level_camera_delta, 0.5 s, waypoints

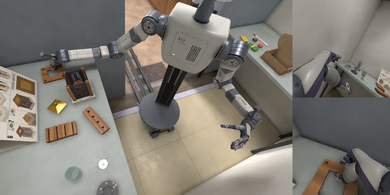R -570 840 714, -46 86 -22, -44 0 90, 19, tips 15 23 124, 15 69 125, 6 44 74, -10 40 65, -22 39 59. L 505 678 222, -98 19 -6, 2 40 92, 96, tips 15 12 123, 21 -106 124, 4 -106 125, -13 -107 122, -28 -104 102. Base. Camera 855, 10 85 52, 99 -12 0

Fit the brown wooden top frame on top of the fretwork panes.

R501467499500499499484t502515497i502486497m500500494r500500494l501501496 L500500500 B500500500
